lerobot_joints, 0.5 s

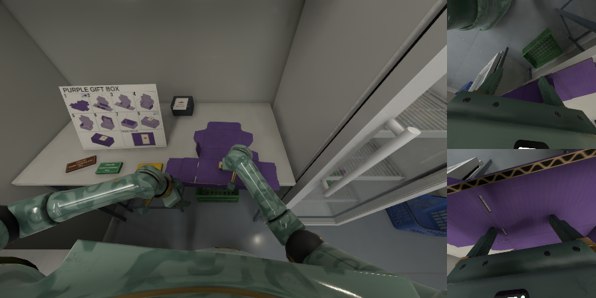R joints 21 -7 -36 85 25 -103 65, 465 -14 877, 37 2 -93, -5 100 0, 110. L joints 25 54 -61 125 61 -79 34, 320 188 888, 21 -24 -95, 78 62 2, 75. Torso joints 435. Base. Head 5 52. Camera 109 7 1466, 62 6 -78, 9 -100 0
{"right_j1.pos": 21.4, "right_j2.pos": -6.6, "right_j3.pos": -35.6, "right_j4.pos": 85.0, "right_j5.pos": 25.5, "right_j6.pos": -102.9, "right_j7.pos": 65.4, "right_grip.pos": 100, "left_j1.pos": 24.7, "left_j2.pos": 54.3, "left_j3.pos": -61.1, "left_j4.pos": 124.6, "left_j5.pos": 61.0, "left_j6.pos": -79.0, "left_j7.pos": 34.3, "left_grip.pos": 68, "t1.pos": 435.0, "forward.pos": 0.0, "left.pos": 0.0, "turn_left.pos": 0.0, "pan.pos": 5.1, "tilt.pos": 51.6}

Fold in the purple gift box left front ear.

{"right_j1.pos": 21.8, "right_j2.pos": -6.2, "right_j3.pos": -36.2, "right_j4.pos": 82.4, "right_j5.pos": 25.5, "right_j6.pos": -100.4, "right_j7.pos": 64.8, "right_grip.pos": 100, "left_j1.pos": 36.2, "left_j2.pos": 41.6, "left_j3.pos": -62.6, "left_j4.pos": 113.5, "left_j5.pos": 73.2, "left_j6.pos": -90.5, "left_j7.pos": 35.7, "left_grip.pos": 53, "t1.pos": 434.2, "forward.pos": -0.2, "left.pos": -0.1, "turn_left.pos": 0.0, "pan.pos": 5.2, "tilt.pos": 51.6}
